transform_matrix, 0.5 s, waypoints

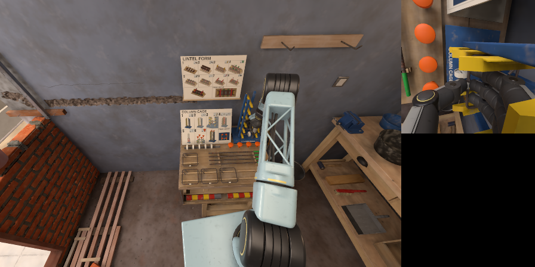R 841 -362 152, 29 -2 -96, 95 -11 29, 0, tips 0 -13 175, 30 11 177, 0 11 178, -30 11 177. Base. Camera 19 190 1078, 67 -11 -74, -16 -99 0
matrix: 0.111 0.951 0.289 0.841 0.994 -0.110 -0.019 -0.362 0.013 0.289 -0.957 0.152; gripper: 0.000; thumb: 0.000 -0.013 0.175; index: 0.030 0.011 0.177; middle: 0.000 0.011 0.178; ring: -0.030 0.011 0.177
base: 0.000 0.000 0.000

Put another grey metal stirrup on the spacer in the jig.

matrix: 0.111 0.949 0.296 0.843 0.994 -0.110 -0.022 -0.363 0.012 0.297 -0.955 0.153; gripper: 0.005; thumb: 0.000 -0.016 0.175; index: 0.030 0.014 0.177; middle: 0.000 0.014 0.178; ring: -0.030 0.014 0.177
